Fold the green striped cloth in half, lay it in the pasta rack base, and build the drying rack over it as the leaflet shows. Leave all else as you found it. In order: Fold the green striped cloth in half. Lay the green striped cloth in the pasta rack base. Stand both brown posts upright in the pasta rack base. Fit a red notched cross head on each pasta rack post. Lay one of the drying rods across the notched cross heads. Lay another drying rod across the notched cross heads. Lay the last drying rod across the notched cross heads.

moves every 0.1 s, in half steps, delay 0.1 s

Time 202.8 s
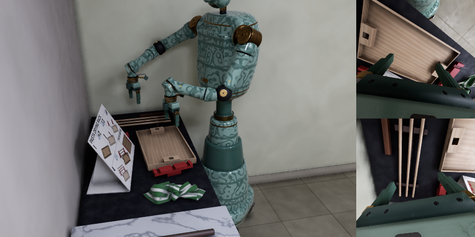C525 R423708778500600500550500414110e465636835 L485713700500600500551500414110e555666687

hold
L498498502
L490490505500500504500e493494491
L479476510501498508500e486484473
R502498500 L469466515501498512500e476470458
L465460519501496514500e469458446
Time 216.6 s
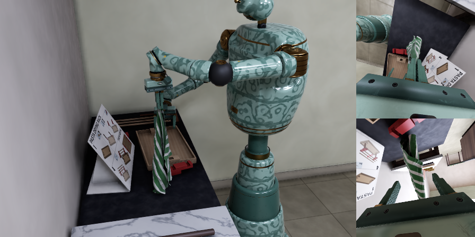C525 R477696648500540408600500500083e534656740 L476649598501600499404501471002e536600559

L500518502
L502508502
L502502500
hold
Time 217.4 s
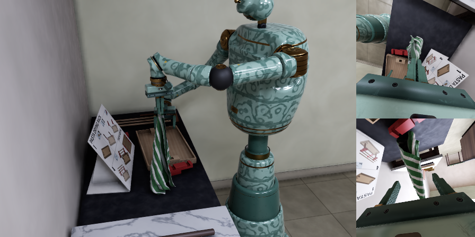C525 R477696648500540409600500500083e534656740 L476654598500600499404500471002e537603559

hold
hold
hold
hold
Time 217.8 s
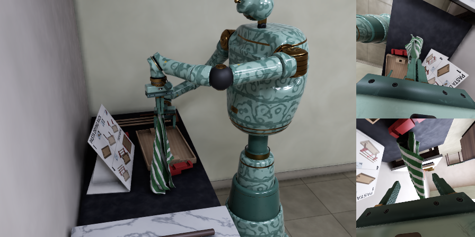C525 R477696648500540409600500500083e534656740 L476654598500600499404500471002e537603559

hold
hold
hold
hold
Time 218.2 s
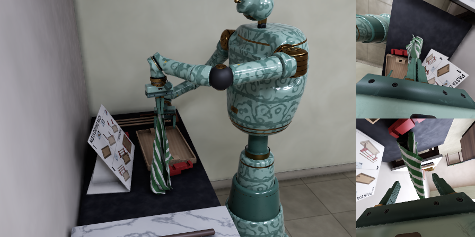C525 R477696648500540409600500500083e534656740 L476654598500600499404500471002e537603559

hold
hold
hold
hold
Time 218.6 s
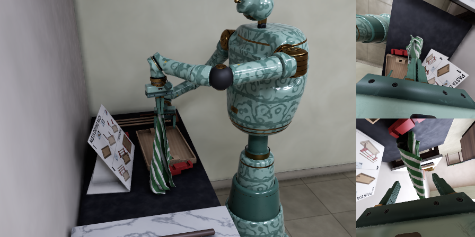C525 R477696648500540409600500500083e534656740 L476654598500600499404500471002e537603559

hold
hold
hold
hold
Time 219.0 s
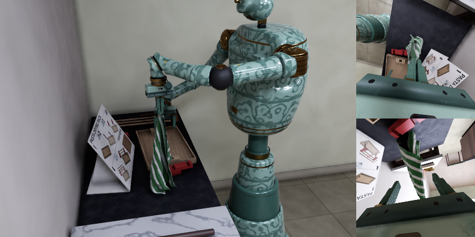C525 R477696648500540409600500500083e534656740 L476654598500600499404500471002e537603559

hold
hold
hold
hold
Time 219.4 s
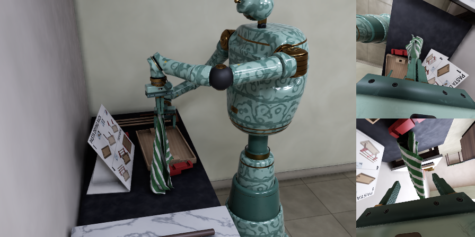C525 R477696648500540409600500500083e534656740 L476654598500600499404500471002e537603559

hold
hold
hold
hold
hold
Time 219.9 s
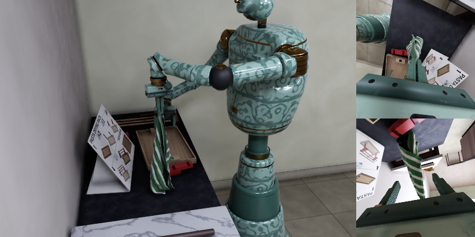C525 R477696648500540409600500500083e534656740 L476654598500600499404500471002e537603559

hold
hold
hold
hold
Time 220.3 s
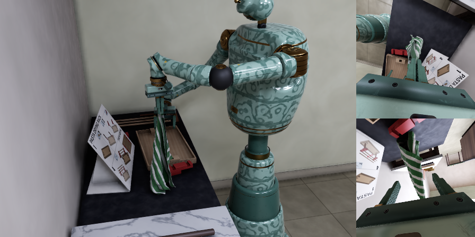C525 R477696648500540409600500500083e534656740 L476654598500600499404500471002e537603559

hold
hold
R502498500500502500486 L500498500500494500500
R504498498 L500496500500488500500
R506496496500506500500 L502492500500476500500
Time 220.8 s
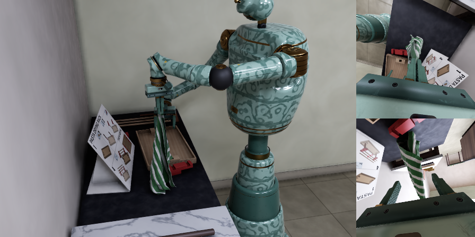C525 R477696648499540409600500499069e534656740 L476654598500600499405500468002e536602559

R506492496502508500500 L502490500500464500500
R506490496502510500500 L502490500502458500500
R507492493500510500500 L500490500502456502500
R507492493500510500500 L500488500500454502500
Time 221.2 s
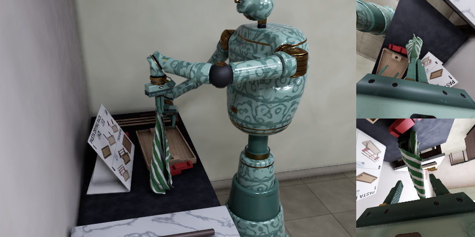C525 R478694647495541409600499494069e536656742 L476652598501600499414500448002e536600559

R508490495502510502500 L502488500500454500500
R508490495502510500500 L502488500500454500500
R507492493500510500500 L502488500500454500500
R507492493500510500500 L502488500500454500500
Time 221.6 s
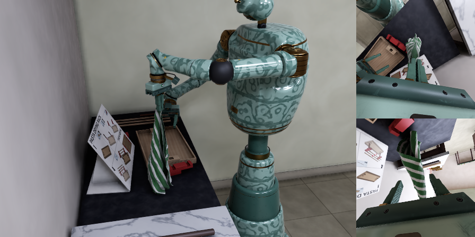C525 R479693646488542410599500487069e538655744 L476650598500600500436500423002e537597559

R509490493500510500500 L500488500500454500500
R508490495500510500500 L500488500500454502500
R508492495500510500500 L500488500500454502500
R507492493500510500500 L502488500500454500500
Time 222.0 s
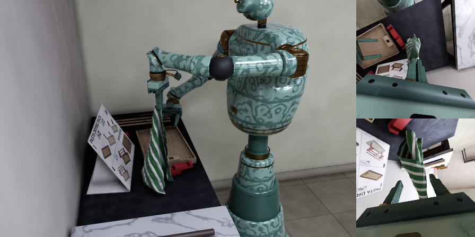C525 R481691645481542411598500479069e539654746 L476648598500600500466500406002e537593559

R509490489500510500500 L502488500500454500500
R507490483502510500500 L500488500500454500500
R506490477500510500500e499508492 L500488500500454500500
R504490474500510502500 L500488500500454502500
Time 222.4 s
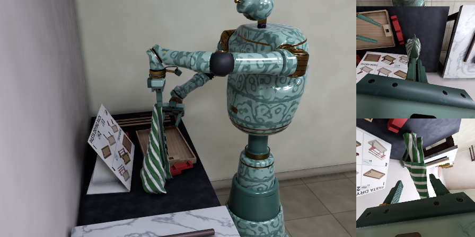C525 R482689642474543413596500471069e540655746 L476645598501600500503500400002e537589560

R506492473500510500500 L502488500500454502500
R506490473500510500500 L502488498500454500500
R506490471500510500500 L502488500500454500500
R504490472500510500500 L500488500500454500500
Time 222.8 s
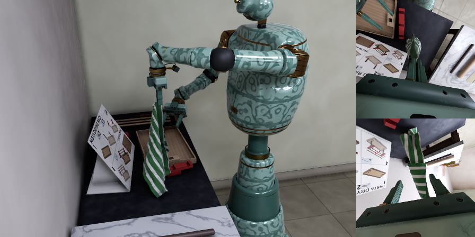C525 R483687636468542415593500464069e544661740 L476643598501600500536500407002e537585560

R504492474500510500500 L500488500500454502500
R504492474500512502500 L502488500500454502500
R506492473500512500500 L502488500500454500500
R506490473500510500500 L502488500500454500500
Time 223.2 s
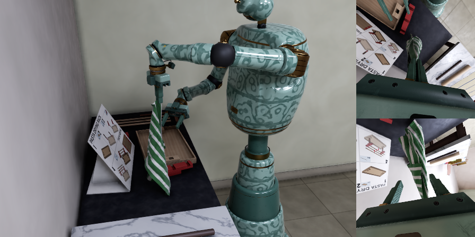C525 R484686630461542418590500457069e550668731 L476641598500600500565500424002e538581561

R506490471500510500500 L500488500500454502500
R506492473500510502500 L500490500500456502500
R506492475500508500500 L502490500500460500500
R504494482500506500500 L502492500500470500500
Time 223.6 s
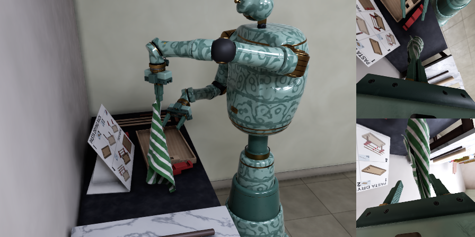C525 R485684625456542421587500451069e554672724 L476639598500600500584500446002e538579561

R501496488500504500500 L500494502500482500500
L500498502500490500500
L500498500
hold
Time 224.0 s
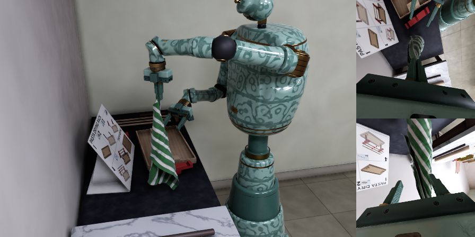C525 R485683622453542422586500449069e557673720 L476638598500600500592500461002e539577562

R502498500
hold
hold
hold
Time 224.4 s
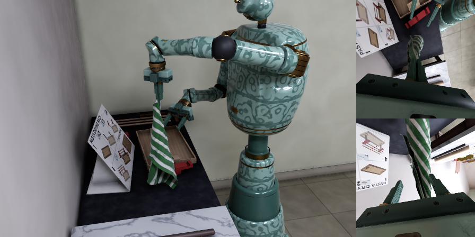C525 R485683622453542422586500449069e557673720 L476638598500600500592500460002e539577562

R502498500
hold
hold
hold
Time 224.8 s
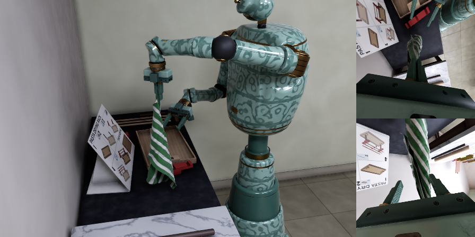C525 R485683622454542422586500449069e557673720 L476638598500600500592500460002e539577562

hold
hold
hold
hold
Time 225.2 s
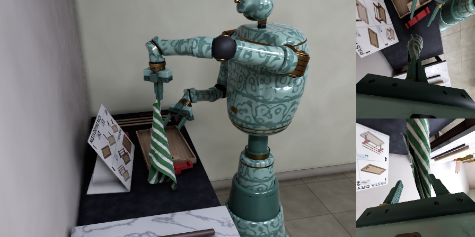C525 R485683622454542422586500449069e557673720 L476638598500600500592500460002e539577562

hold
hold
hold
hold
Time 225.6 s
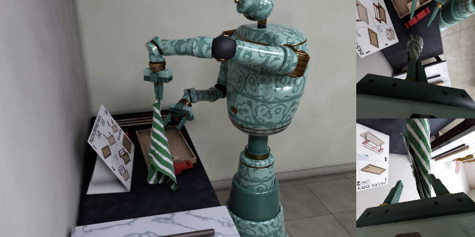C525 R485683622454542422586500449069e557673720 L476638598500600500592500460002e539577562

hold
hold
hold
hold
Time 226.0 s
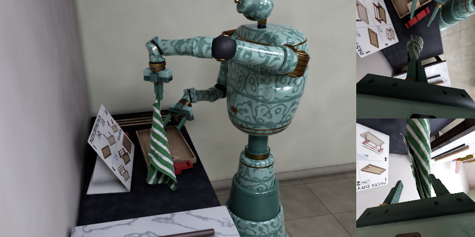C525 R485683622454542422586500449069e557673720 L476638598500600500592500460002e539577562

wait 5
R502504500 L502498500
R502512500e491506511 L502496500e500502502
R500522500e481514518 Le500508502
R500528502e479524518 Le500514504
